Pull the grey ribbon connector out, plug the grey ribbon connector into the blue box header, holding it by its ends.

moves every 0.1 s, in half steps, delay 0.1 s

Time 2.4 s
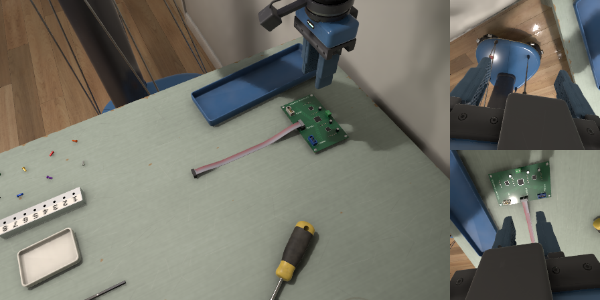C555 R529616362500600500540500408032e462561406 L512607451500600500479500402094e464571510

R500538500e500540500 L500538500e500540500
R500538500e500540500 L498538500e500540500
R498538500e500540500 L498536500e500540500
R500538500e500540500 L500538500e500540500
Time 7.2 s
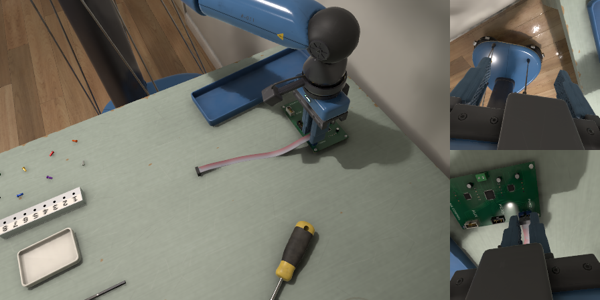C555 R529642351500600500541500409016e466572399 L512623450500600500479500402094e464588510

R500500500
R500502498
R500504498
R500506500
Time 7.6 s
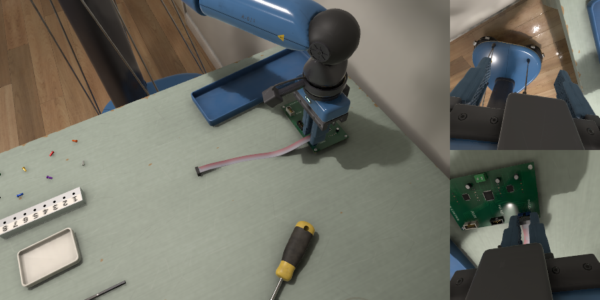C555 R529642351500600500541500409016e466571399 L512623450500600500479500402094e464588510

R500510502
R500512500
L500500500
hold
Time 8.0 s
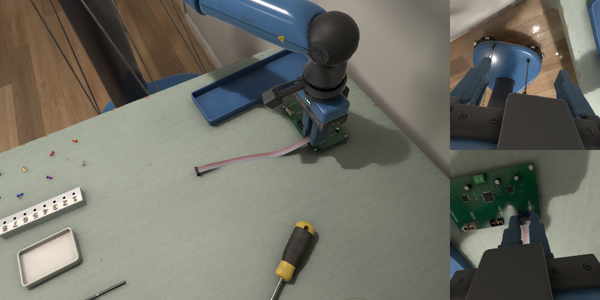C555 R529643351500600500541500409016e467571398 L512623451500600500479500402094e464588510

hold
R500514500
R500520500
R498522500
R498522498
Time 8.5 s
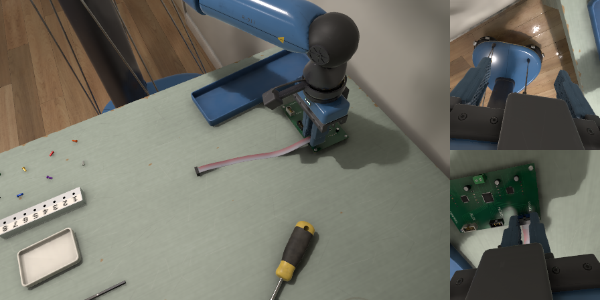C555 R530644351500600500541500409016e467570398 L512623451500600500479500402094e464588510

hold
hold
R500508500
R500502500
